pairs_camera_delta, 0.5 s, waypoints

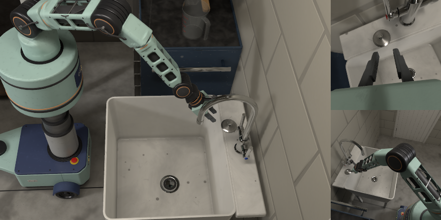R 201 29 1656, 61 52 59, -13 80 -58, 32. Camera 1738, 4 -58 -81

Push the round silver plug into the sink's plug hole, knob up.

position x=+43 y=+3 z=+19 rotation rx=-0.2 ry=+0.3 rz=-0.1
